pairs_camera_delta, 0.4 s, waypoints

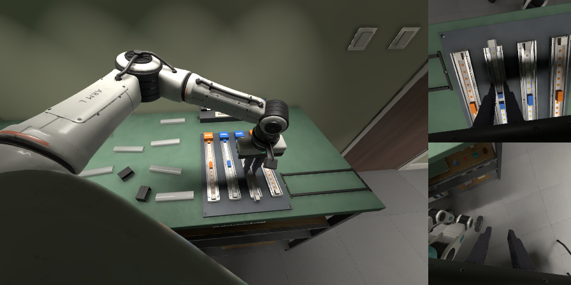R 441 324 167, 0 69 72, 91 31 -29, 38. L 130 97 550, -1 59 80, -100 6 -6, 19. Base. Head 30 46. Camera 498, 0 -70 -72

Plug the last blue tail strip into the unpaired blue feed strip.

R: position x=+0 y=+0 z=+0 | L: position x=+1 y=+9 z=-7 rotation rx=-7.7 ry=+0.5 rz=-0.5 | base forward=+0 left=+0 turn_left=+0.0
